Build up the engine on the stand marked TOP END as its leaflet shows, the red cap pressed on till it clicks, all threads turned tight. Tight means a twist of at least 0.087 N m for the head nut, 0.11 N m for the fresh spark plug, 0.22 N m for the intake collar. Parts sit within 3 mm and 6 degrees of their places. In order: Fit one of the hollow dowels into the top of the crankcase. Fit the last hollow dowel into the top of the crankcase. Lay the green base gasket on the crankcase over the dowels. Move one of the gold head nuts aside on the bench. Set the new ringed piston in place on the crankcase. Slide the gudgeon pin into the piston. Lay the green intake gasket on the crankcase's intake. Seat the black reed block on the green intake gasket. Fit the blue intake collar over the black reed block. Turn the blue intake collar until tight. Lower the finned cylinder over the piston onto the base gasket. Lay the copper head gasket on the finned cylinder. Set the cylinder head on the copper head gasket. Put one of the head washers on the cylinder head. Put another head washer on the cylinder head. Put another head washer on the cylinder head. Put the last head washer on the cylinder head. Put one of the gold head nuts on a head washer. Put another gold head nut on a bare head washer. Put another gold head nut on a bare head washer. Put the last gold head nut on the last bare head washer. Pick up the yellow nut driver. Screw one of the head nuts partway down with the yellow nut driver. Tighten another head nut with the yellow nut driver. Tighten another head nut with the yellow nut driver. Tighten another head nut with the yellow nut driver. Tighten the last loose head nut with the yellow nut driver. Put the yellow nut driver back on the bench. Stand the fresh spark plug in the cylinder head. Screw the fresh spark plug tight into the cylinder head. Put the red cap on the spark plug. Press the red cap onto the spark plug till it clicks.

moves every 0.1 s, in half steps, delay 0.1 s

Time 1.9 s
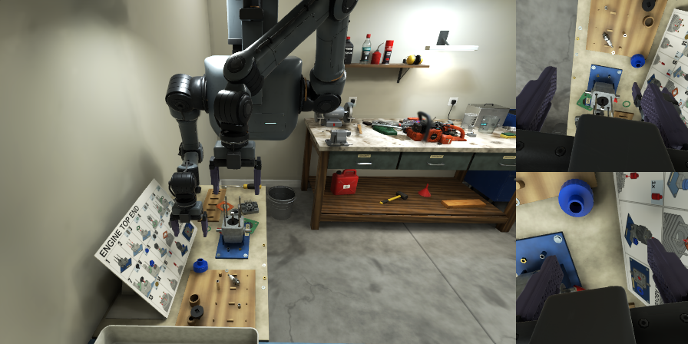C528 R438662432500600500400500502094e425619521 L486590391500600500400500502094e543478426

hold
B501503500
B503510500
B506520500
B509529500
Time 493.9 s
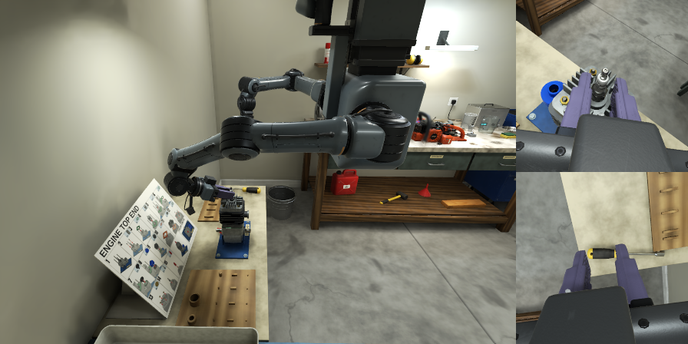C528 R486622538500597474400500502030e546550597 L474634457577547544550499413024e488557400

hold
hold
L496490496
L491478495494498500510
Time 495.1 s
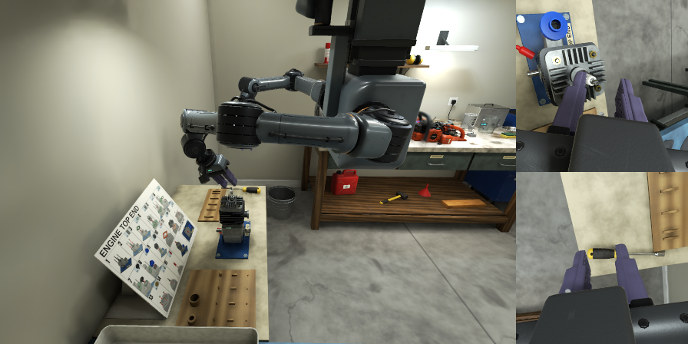C528 R486622538500597474400500502030e546550597 L474622458545585526589461475034e489543384

L500492500450426527500e509452505
L501504501455424529500e505464521
L501516501464430529500e503472528
L501522501475442526500e504478534
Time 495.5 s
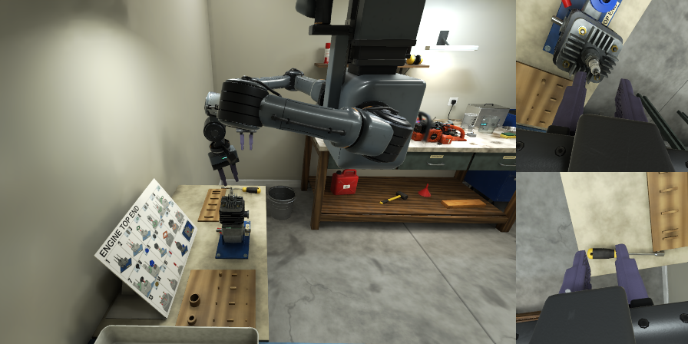C528 R486622538500597474400500502030e546550597 L474621458515598509591482539034e491533384

L500518500483458520500e502486527
L500512500490472513500
L499506499496486507500
hold
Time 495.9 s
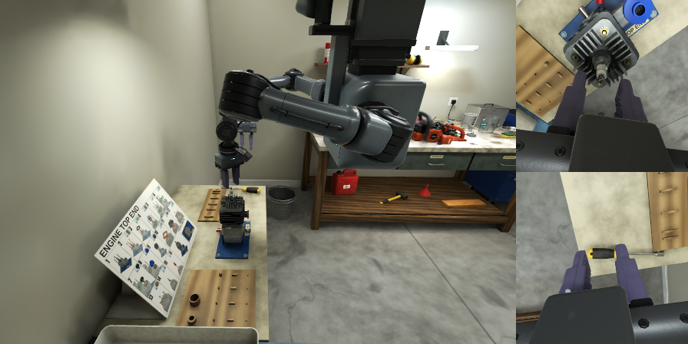C528 R486622538500597474400500502030e546550597 L475625458501600500577499564034e492530390

hold
hold
L500510500500506500500
L500522500500512500500
L503536500500518500500
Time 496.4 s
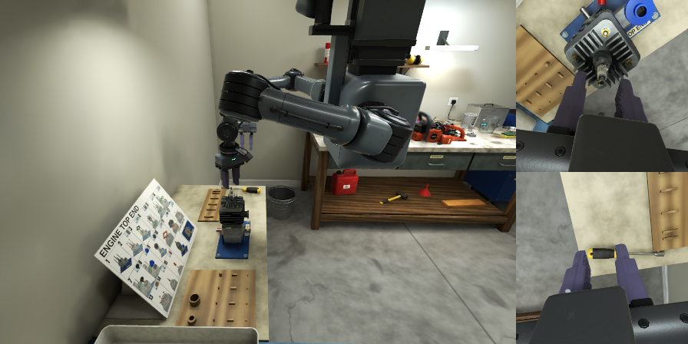C528 R486622538500597474400500502030e546550597 L474626457500600500578500563034e491530390

L501544501500522500500
L500540500500520500500
L500530500500514500500
L500524500
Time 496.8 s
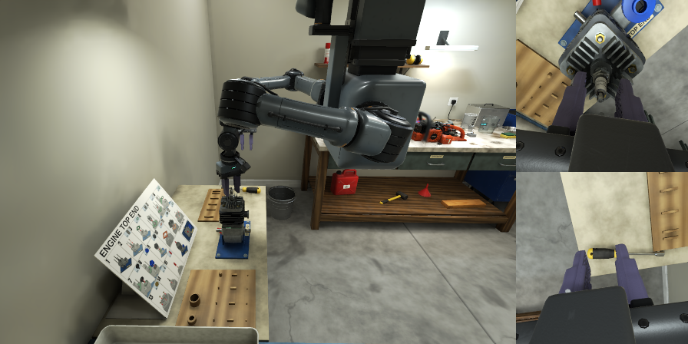C528 R486622538500597474400500502030e546550597 L475634458500600500586500551034e490535392

L500518500
L500510500
hold
hold
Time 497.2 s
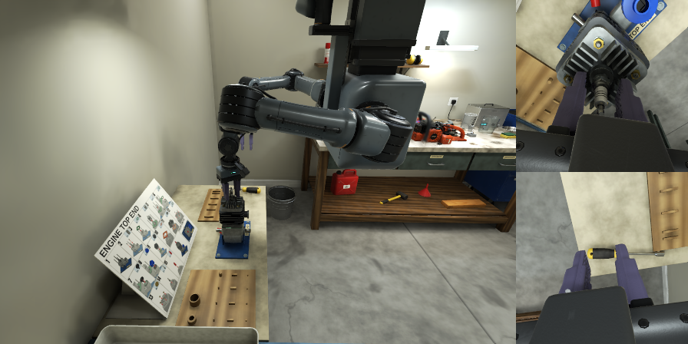C528 R486622538500597474400500502030e546550597 L475638458500600500588500548034e490537393

L500498500500500500476
hold
L500500500
hold
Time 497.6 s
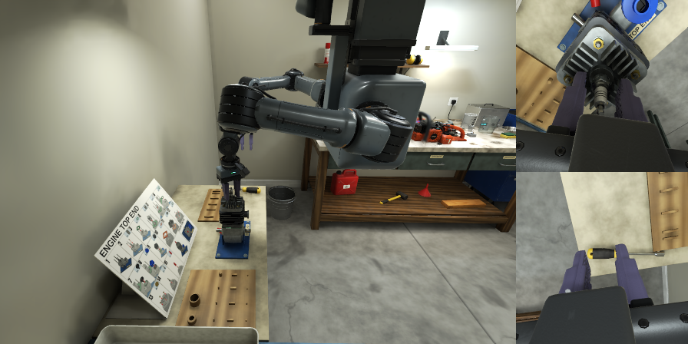C528 R486622538500597474400500502030e546550597 L475638458500600500588500548034e490537393

hold
hold
hold
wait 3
L501500501500524500500e503486506
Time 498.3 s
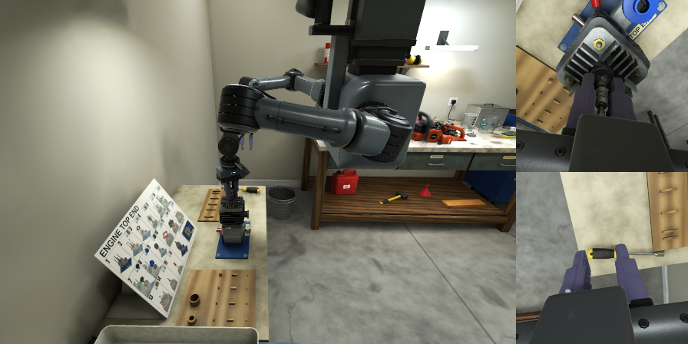C528 R486622538500597474400500502030e546550597 L474638457500600500587500548018e490537393

L501502501500550500500
L501502501500576500500
L501502501500598500500
L503502500500608500500e507470515
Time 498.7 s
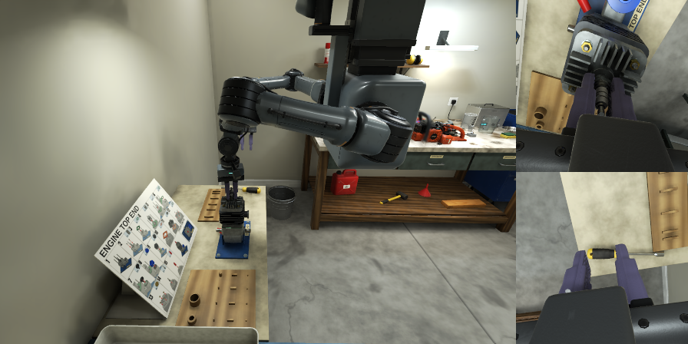C528 R486622538500597474400500502030e546550597 L474638457500600500600500507018e490534394

L503502500499610499500
L503502500499610499500
L503502500501610499500e512468520
L503502500501610499500
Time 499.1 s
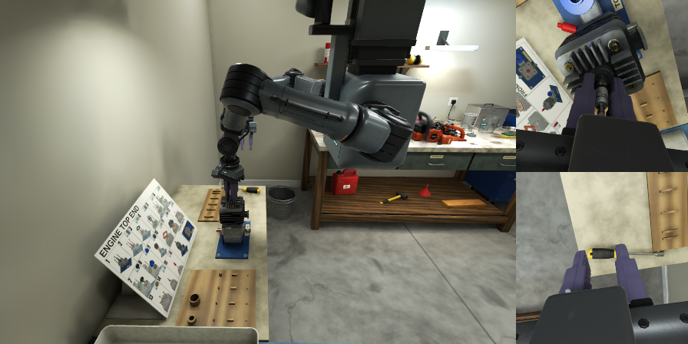C528 R486622538500597474400500502030e546550597 L474638458500600500572500431018e492528397

L503502500499608499500
L503502500499610499500
L503502500500610500500e506488508
L504502498500610500500e500502497
